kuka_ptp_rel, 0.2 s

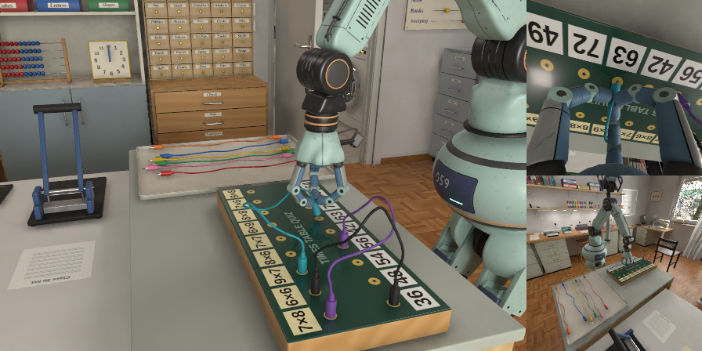R joints -12 34 108 -3 32 -61, 462 97 71, 1 0 -100, 25 97 0, 8, tips 0 -12 133, 8 4 131, -12 7 134. Torso joints 302. Base. Camera 762 819 436, -24 -90 -37, -97 26 0

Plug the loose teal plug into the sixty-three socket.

PTP_REL {A1 -0.59, A2 -0.53, A3 0.93, A4 -0.15, A5 -0.38, A6 0.73}
GRIP(0.0)
